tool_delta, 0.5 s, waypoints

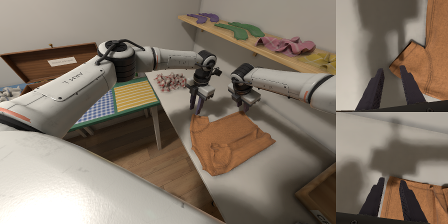R 402 440 414, 50 85 17, 40 -5 -92, 33. L 145 450 404, 2 100 -5, 54 -5 -84, 35. Base. Head 24 49. Camera 1281, 0 76 65, 100 0 0

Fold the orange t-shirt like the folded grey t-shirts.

R498498546500500500500 L500501536 B500500500
